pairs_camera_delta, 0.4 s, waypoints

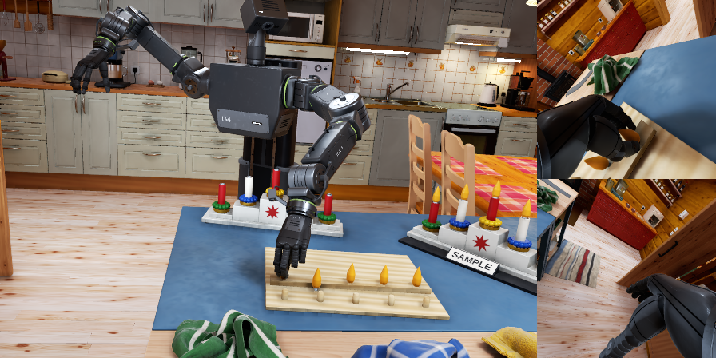R -490 -252 1335, -7 96 27, -42 22 -88, 81, tips 13 -10 103, 18 89 104, 3 90 105, -11 90 102, -24 88 86. L 33 190 985, -6 96 26, 31 -23 92, 13, tips 13 -25 105, 20 -51 106, 5 -51 105, -8 -34 55, -18 -33 50. Base. Camera 480, 7 -96 -26

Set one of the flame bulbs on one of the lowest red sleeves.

R: position x=+0 y=+0 z=+0 | L: position x=+1 y=-7 z=-2 grip=-13 thumb thumb_x=+1 thumb_y=-14 thumb_z=-5 index index_x=-1 index_y=+6 index_z=-3 middle middle_x=+0 middle_y=+5 middle_z=-3 ring ring_x=+0 ring_y=+0 ring_z=-4 little little_x=+1 little_y=+0 little_z=-4 | base forward=+0 left=+0 turn_left=+0.0
